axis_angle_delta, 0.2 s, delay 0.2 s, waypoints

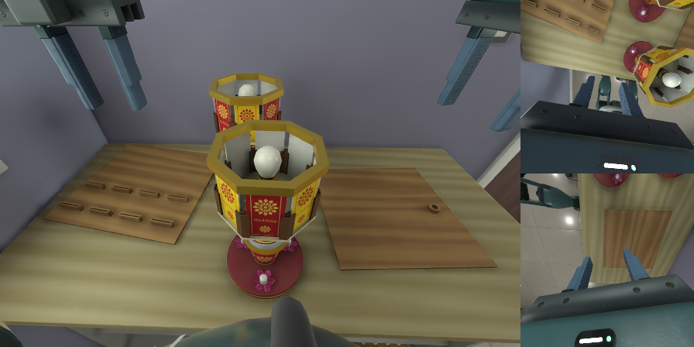R 382 -211 372, 0 1 -100, 93 37 0, 56. L 346 208 378, 2 -1 -100, 4 -100 1, 45. Base. Head 6 41. Camera 113 9 482, 75 8 -66, 11 -99 0

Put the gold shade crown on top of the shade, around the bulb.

right position: 0.1 -0.1 0.0
left position: -0.1 5.7 -0.5; rotation: 0.67 0.74 0.02 0.6; gripper: 8.0
base: 0.0 0.0 0.0
head: -0.1 0.0
